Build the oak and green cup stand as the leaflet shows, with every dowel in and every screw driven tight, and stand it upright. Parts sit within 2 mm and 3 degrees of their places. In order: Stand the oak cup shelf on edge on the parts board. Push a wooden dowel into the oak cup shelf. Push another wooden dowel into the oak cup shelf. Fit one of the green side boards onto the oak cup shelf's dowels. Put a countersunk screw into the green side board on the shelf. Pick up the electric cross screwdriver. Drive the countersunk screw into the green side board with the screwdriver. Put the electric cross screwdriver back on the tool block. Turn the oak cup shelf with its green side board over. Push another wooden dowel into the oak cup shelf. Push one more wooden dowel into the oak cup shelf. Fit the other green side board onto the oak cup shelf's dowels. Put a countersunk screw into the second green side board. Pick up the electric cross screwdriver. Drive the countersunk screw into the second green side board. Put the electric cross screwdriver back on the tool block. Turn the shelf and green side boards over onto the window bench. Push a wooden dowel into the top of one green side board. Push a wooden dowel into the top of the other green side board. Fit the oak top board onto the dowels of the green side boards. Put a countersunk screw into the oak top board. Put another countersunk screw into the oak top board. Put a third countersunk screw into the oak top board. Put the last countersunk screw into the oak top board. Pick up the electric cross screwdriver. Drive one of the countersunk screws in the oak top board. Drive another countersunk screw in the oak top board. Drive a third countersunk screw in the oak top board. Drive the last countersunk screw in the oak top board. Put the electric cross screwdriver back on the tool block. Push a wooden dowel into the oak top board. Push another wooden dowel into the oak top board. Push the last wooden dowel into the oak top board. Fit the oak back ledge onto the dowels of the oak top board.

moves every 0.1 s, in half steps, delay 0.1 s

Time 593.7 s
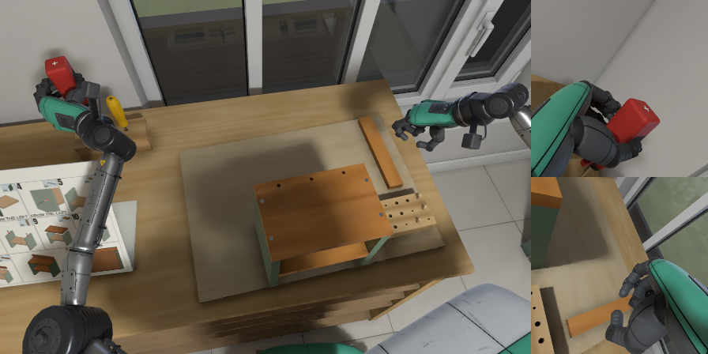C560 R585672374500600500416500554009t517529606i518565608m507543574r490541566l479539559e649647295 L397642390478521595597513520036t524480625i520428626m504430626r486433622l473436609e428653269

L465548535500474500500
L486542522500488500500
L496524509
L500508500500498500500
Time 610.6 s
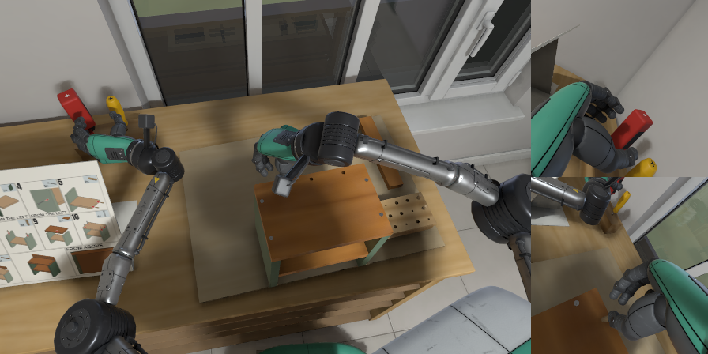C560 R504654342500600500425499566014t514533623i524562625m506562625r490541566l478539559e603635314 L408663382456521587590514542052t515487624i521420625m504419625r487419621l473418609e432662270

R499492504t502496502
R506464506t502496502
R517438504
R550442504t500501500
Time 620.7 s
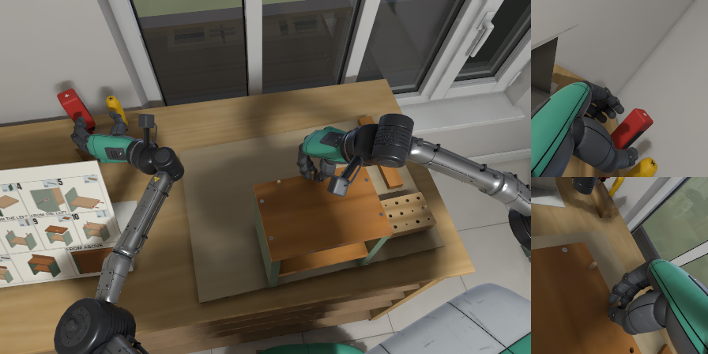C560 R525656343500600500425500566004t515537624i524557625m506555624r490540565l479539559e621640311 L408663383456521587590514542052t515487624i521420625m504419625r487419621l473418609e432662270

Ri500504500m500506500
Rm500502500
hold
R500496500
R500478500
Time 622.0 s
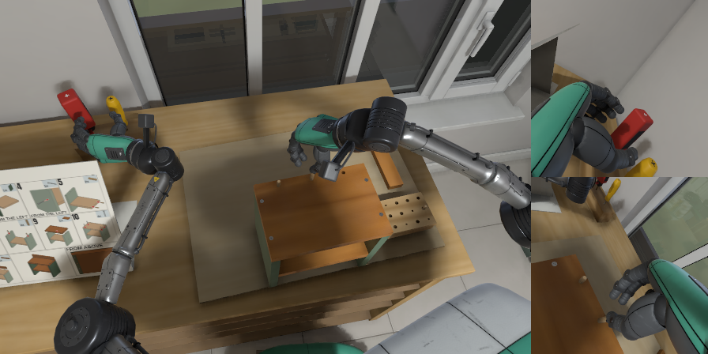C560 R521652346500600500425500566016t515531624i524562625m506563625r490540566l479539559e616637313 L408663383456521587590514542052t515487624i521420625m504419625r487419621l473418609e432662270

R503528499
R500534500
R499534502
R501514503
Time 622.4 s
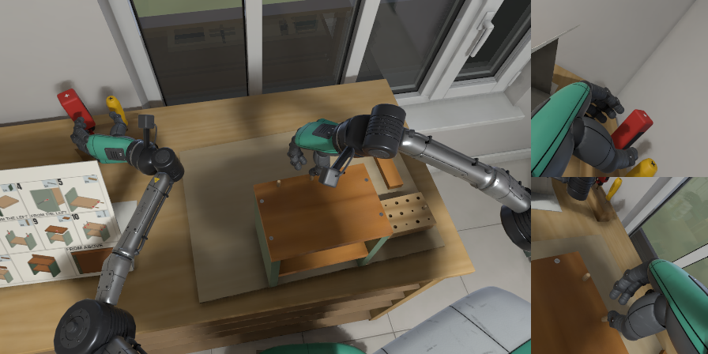C560 R521654346500600501425499566014t514533623i524562625m506563625r490540566l479539559e617639312 L408663382456521587590514542052t515487624i521420625m504419625r487419621l473418609e432662270

R502492504t501497502
R504464505t501496502
R516444501
R552460498t500501500e534482491
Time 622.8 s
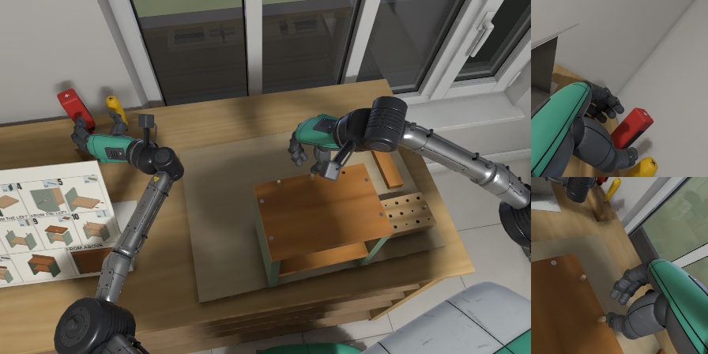C560 R522650347500600500425500566017t515530625i524562625m506563625r490540566l479539559e617638313 L407664383456521587590514542052t515487624i521420625m504419625r487419621l473418609e432662270

R587490499t500501499e572502478
R604510501
R606514503
R603520503
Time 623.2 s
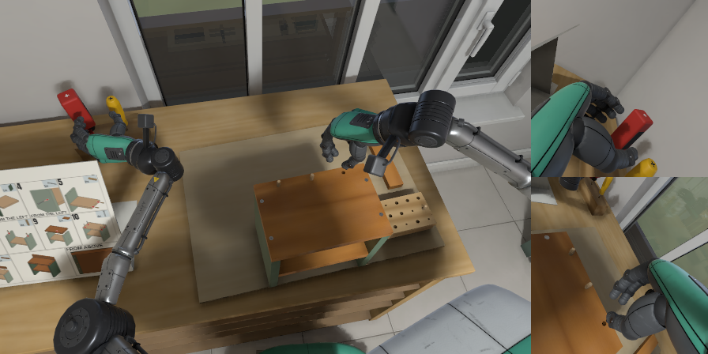C560 R539648347500600500425499566016t515531624i524562625m506563625r490540566l479539559e629637309 L408663383456521587590514542052t515487624i521420625m504419625r487419621l473418609e432662270

R599524503
R593534501
R588542500
R584554503
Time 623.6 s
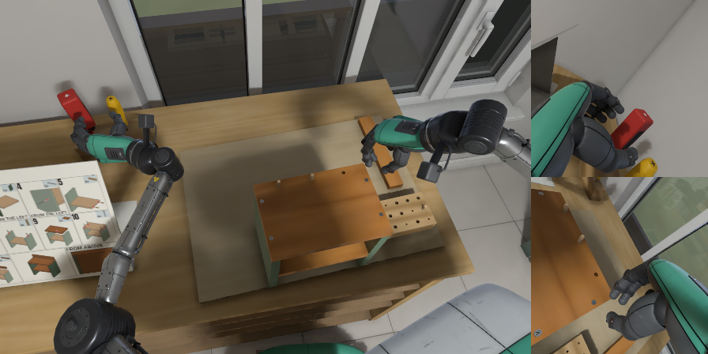C560 R560654348500600500425499566016t515531624i524562625m506563625r490540566l479539559e645642299 L408663383456521587590514542052t515487624i521420625m504419625r487419621l473418609e432662270

R580562502e558512437
R574570501
R571574501
R569578500
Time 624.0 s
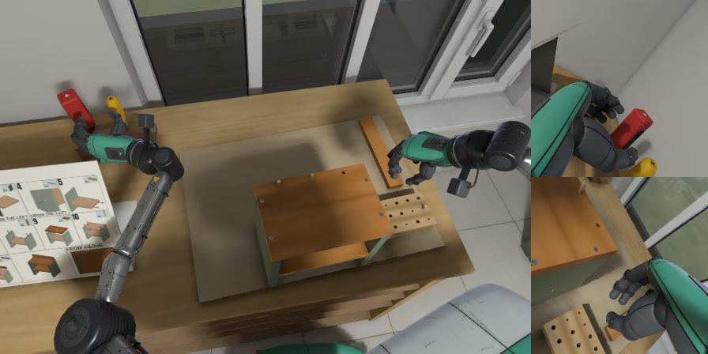C560 R576668348500600500425500566016t515531624i524562625m506563625r490540566l479539559e658646286 L408663383456521587590514542052t515487624i521420625m504419625r487419621l473418609e432662270

R569578500
R571578501
R571578501
R570578503
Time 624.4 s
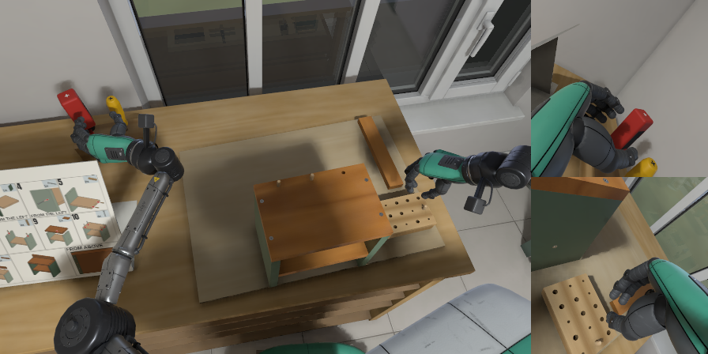C560 R591684349500600500425500566016t515531624i524562625m506563625r490540566l479539559e665647273 L408663383456521587590514542052t515487624i521420625m504419625r487419621l473418609e432662270

R565572502
R540546500
R516518498
hold
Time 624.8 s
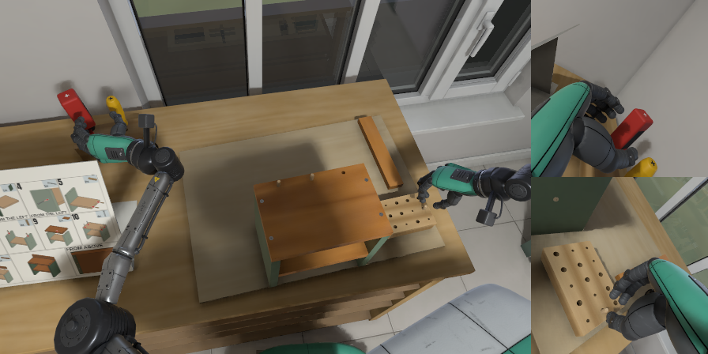C560 R601696349499600500425499566016t515531624i524562625m506563625r490540566l479539559e669646265 L408663383456521587590514542052t515487624i521420625m504419625r487419621l473418609e432662270

hold
hold
hold
R500518500
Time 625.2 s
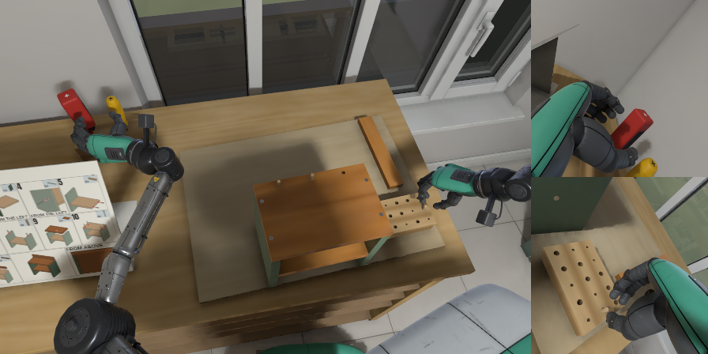C560 R601696349500600500425500566016t515531624i524562625m506563625r490540566l479539559e669646265 L408663383456521587590514542052t515487624i521420625m504419625r487419621l473418609e432662270

R500534500
R500538500
R500530500
R500518500
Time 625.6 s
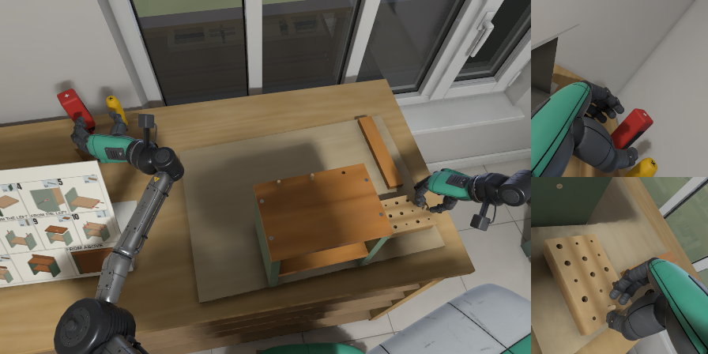C560 R601703349500600500425500566016t515531624i524562625m506563625r490540566l479539559e669647265 L408663383456521587590514542052t515487624i521420625m504419625r487419621l473418609e432662270

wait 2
Rt500502500i500497500m500497500
Rt500504500i500495500m500495500
Ri500495500m500495500
Rt500504500i500495500m500495500
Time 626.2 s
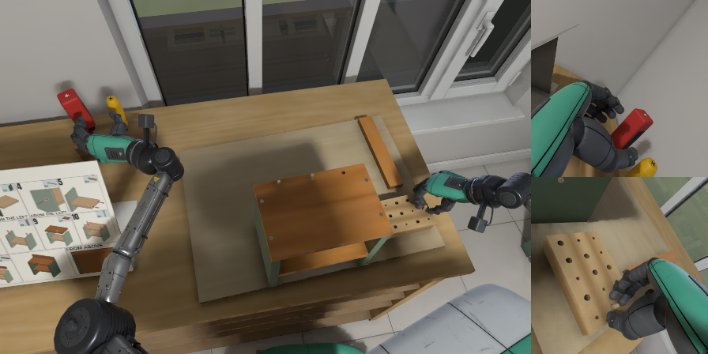C560 R601704349500600500425500566012t515533624i524560625m506560625r490540566l479539559e668648266 L408663383456521587590514542052t515487624i521420625m504419625r487419621l473418609e432662270

Rt500504500i500495500m500495500
Rt500504500i500495500m500495500
Rt500504500i500495500m500495500
Rt500502500
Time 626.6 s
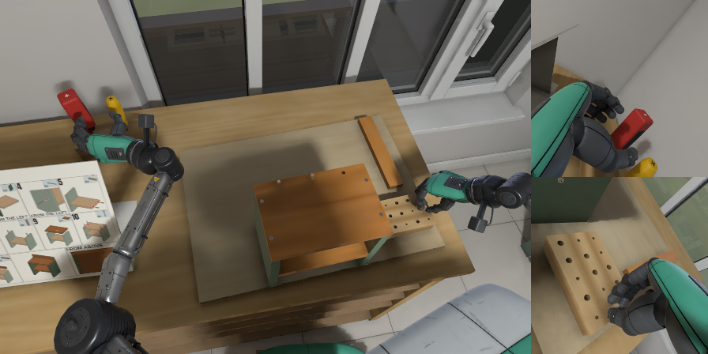C560 R601704349500600500425500566003t515537624i524555626m506555626r490540566l479539559e668648266 L408663383456521587590514542052t515487624i521420625m504419625r487419621l473418609e432662270

R501498498t500500499i499499499m500500499
R501490498r500500499l500500499
R500482500
R500476500t500502500i500499500m500499500
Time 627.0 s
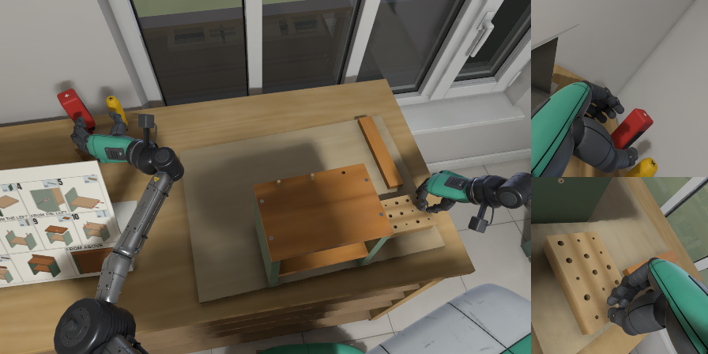C560 R601703349500600500425500566000t515537624i524552625m506553625r490540566l479539559e669648265 L408663383456521587590514542052t515487624i521420625m504419625r487419621l473418609e432662270

R500472500
R497456501
R493440500
R481426500
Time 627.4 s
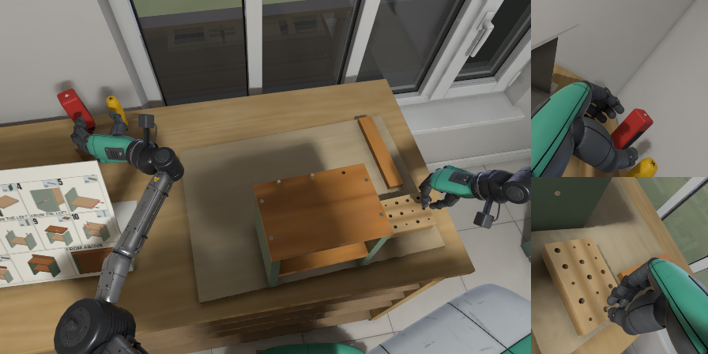C560 R601697349500600500425500566000t515538624i524552626m506553625r490540565l479539558e669646265 L408663383456521587590514542052t515487624i521420625m504419625r487419621l473418609e432662270

R465420499
R451416499e485496538
R441418499e481496547
R431424500
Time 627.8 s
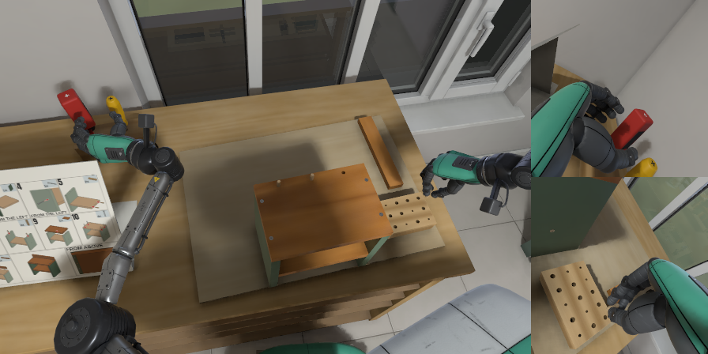C560 R595681349500600500425500566000t515538624i524552626m506553625r490540565l479539558e667645270 L408663383456521587590514542052t515487624i521420625m504419625r487419621l473418609e432662270

R423430500
R419432499
R419436499
R420436498
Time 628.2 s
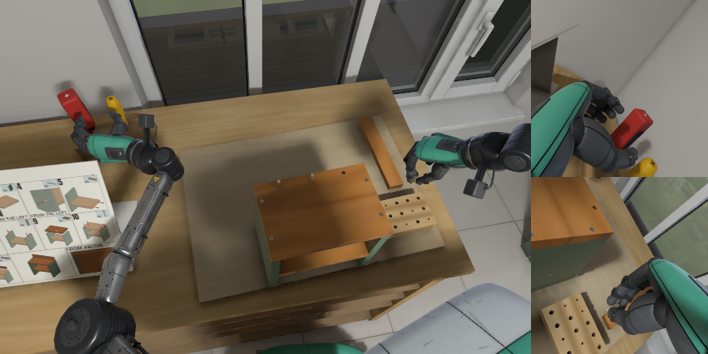C560 R580666349500600500425500566000t515538624i524552626m506553625r490540565l479539558e660645283 L408663383456521587590514542052t515487624i521420625m504419625r487419621l473418609e432663270

R418436497
R417436498
R417438498e436466558
R415448499
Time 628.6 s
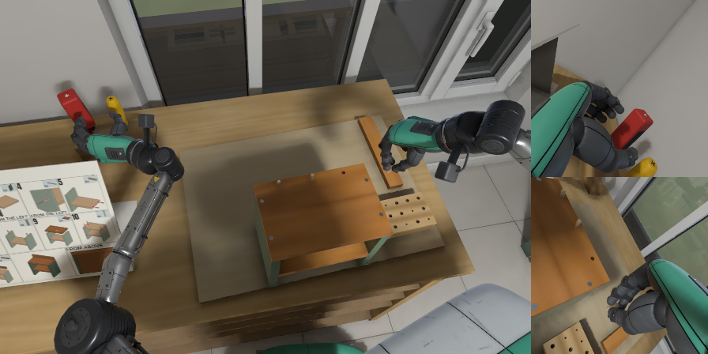C560 R563652348500600500425500566000t515538624i524552626m506553625r490540565l479539558e648642297 L408663383456521587590514542052t515487624i521420625m504419625r487419621l473418609e432663270

R416462497
R427492498
R446518498
R471538500
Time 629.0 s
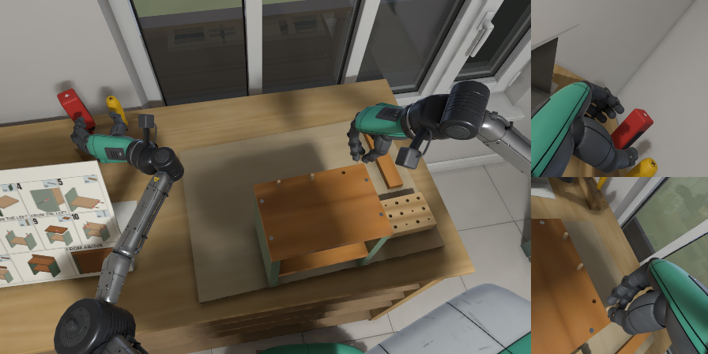C560 R545645347500600500425500566000t515538624i524552626m506553625r490540565l479539558e634637306 L407663383456521587590514542052t515487624i521420625m504419625r487419621l473418609e432662270

R491542499
R501528498
hold
R500500500
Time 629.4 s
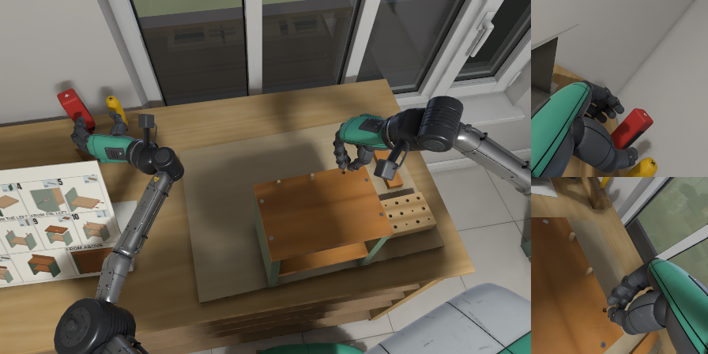C560 R542652347500600500425500566000t515538624i524552626m506553625r490540565l479539558e633640307 L408663383456521587590514542052t515487624i521420625m504419625r487419621l473418609e432662270

hold
hold
R501502498
R501504498
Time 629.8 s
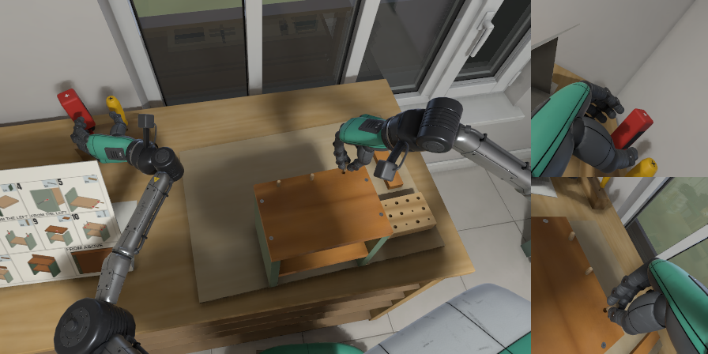C560 R542652347500600500425500566000t515538624i524552626m506553625r490540565l479539558e633640307 L408663383456521587590514542052t515487624i521420625m504419625r487419621l473418609e432662270

R498504499
R498504499
R498508499
R501510498
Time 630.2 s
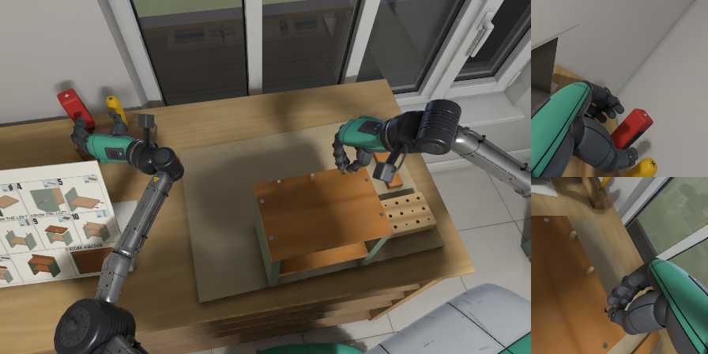C560 R541654347500600500425500566000t515538624i524552626m506553625r490540565l479539558e633641307 L408663383456521587590514542052t515487624i521420625m504419625r487419621l473418609e432662270

R501512498
R500510500
R500506500
hold
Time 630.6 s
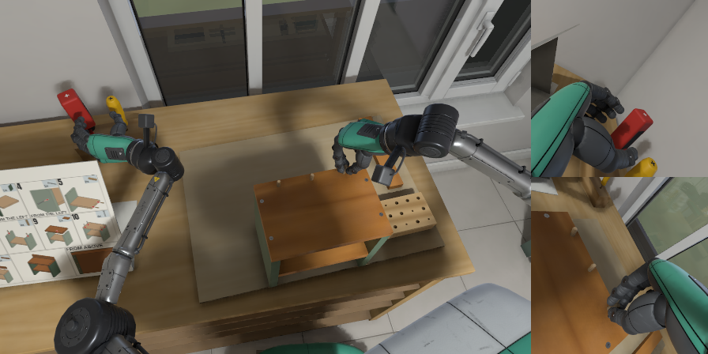C560 R542656347500600500425500566000t515538624i524552626m506553625r490540565l479539558e634642306 L408663383456521587590514542052t515487624i521420625m504419625r487419621l473418609e432662270

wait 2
Rt500499500i500502500m500502500
Rt500496500i500507500m500506500r500500501l500500501
Rt500494500i501511501m500509500
Ri500508500m500508500
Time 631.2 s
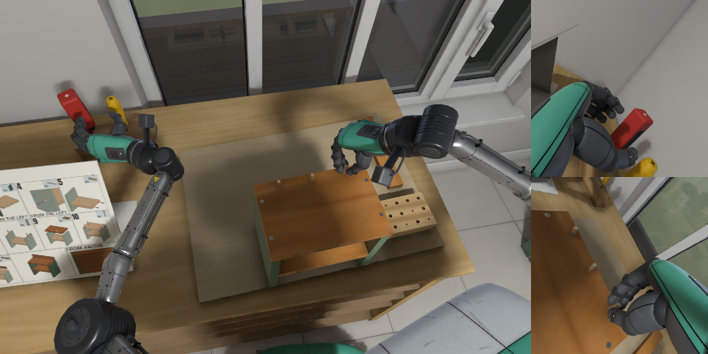C560 R542656347500600500425500566005t515536624i524556625m506556625r490540565l479539559e634642306 L408663383456521587590514542052t515487624i521420625m504419625r487419621l473418609e432662270

hold
hold
Rt500499500
R500496500
R500478500
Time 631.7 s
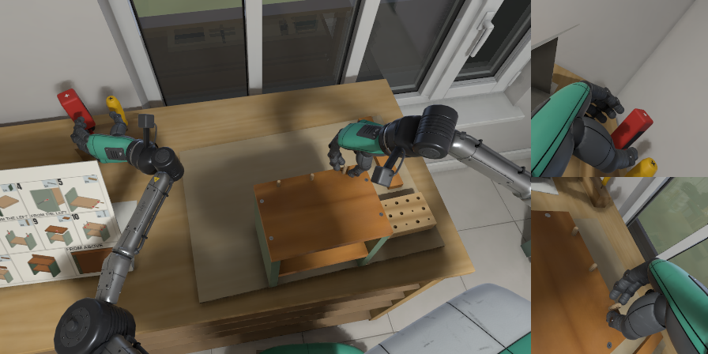C560 R542656347500600500425500566015t515532624i524562625m506563625r490540566l478539559e634642306 L408663383456521587590514542052t515487624i521420625m504419625r487419621l473418609e432662270

R499462502
R488470511
R479492522 L506498499501504503500t500497500i500503500m500503500r500503500l500502500
R483510518 L532492495503516514500t500498500i500501500m500501500r500504500l500503500
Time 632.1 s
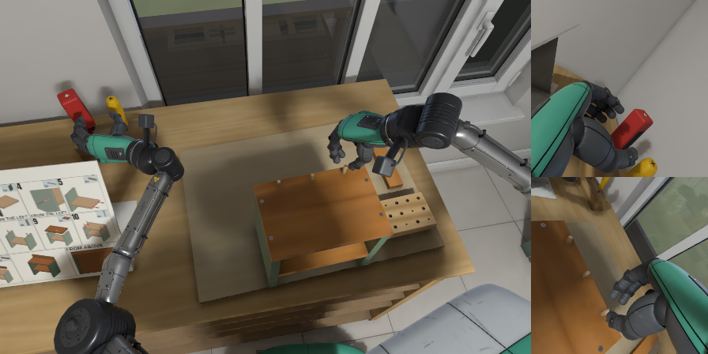C560 R540651349500600500425500566016t515531624i524562625m506563625r490540566l478539559e632640307 L408663383456521587590514542052t515487624i521420625m504419625r487419621l473418609e432662270

R493518507 L560484489505532525500
R500522500 L576476483505540532500i500501500m500501500
R502526497 L579476482505542532500t500499500m500501500
R503534499 L580480488505542532500t500498500i500502500m500502500
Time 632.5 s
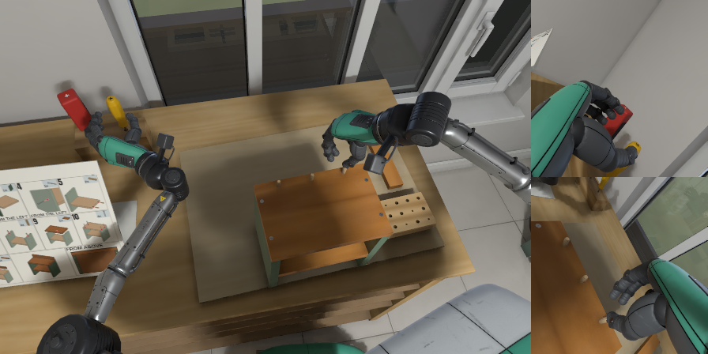C560 R538653350500600500425500566015t515532624i524562625m506563625r490540566l478539559e630641308 L421659380474512596593529522049t515485624i521422625m504421625r487423621l473421609e428661263

R501534503 L578480491505542532500i500501500m500501500e478474464
R499514504 L578480491505542532500e479470467
R499492504t501493501i500504500m500503500 L578478491505542532500i500501500
R504468505t501486501i500510500m500509500e502478501 L578478491505542532500
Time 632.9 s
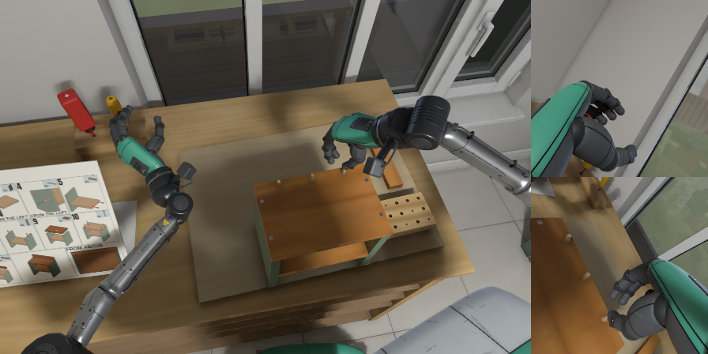C560 R539654350500600500425500566014t515533624i524562625m506563625r490540566l478539559e630641308 L439655377502505600587550496046t515483624i521423625m504422625r487423621l473421609e423656255

R513452506502496501500t500482501i500514500m500514500e506474499 L579474489507542533500m500501500
R536486514502484501500t500483500i500517500m500517500 L583472487507544533500e496506476
R559534527500472500500t500488500i500513500m500514500 L587472488507544533500e506540473
R574562537500468500500i500508500m500508500 L588474490505544532500e520574473
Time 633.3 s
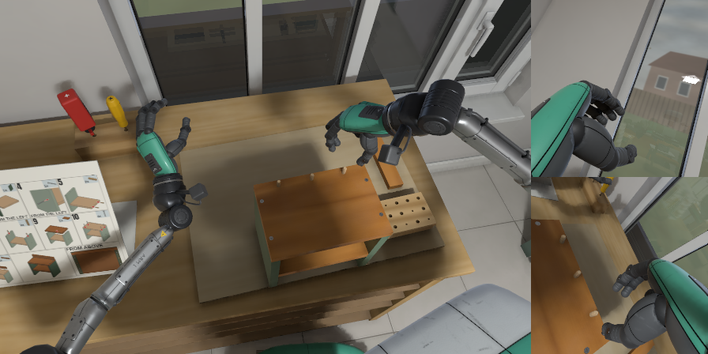C560 R543650353500600500420500560050t515513625i524579626m506579625r490540566l478539559e631639308 L457650375530505595568569475045t515483624i521424625m504423625r487423621l473421609e421654250

R574564537500468500500 L584472493506542530500e543610478
R556550527500476500500 L562478493506534523500e568634487
R537534517500484500500 L532488495503520517500e595640498
R526524512500486500500 L518492498501514513500e630640513
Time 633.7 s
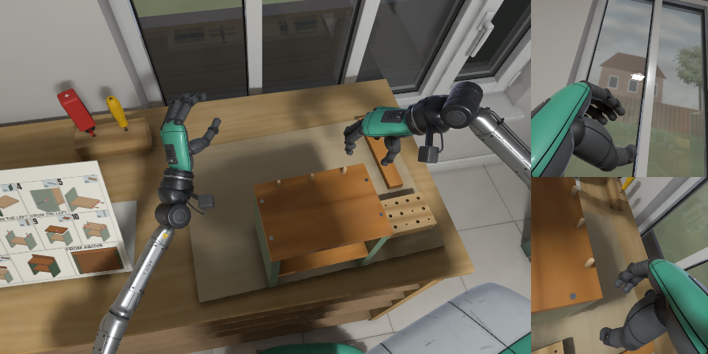C560 R556662360500600500410500543060t515509625i524584626m506584625r490540566l478539559e639646303 L473645373553510584545581462045t515483624i521424625m504423625r487423621l473421609e429674246

R526524512500488500500 L519492493502514511500e635612524
R527526513500488500500 L527490491505516511500
R537538520500482500500 L543486492505522518500
R552556527500472500500 L563478491505532525500
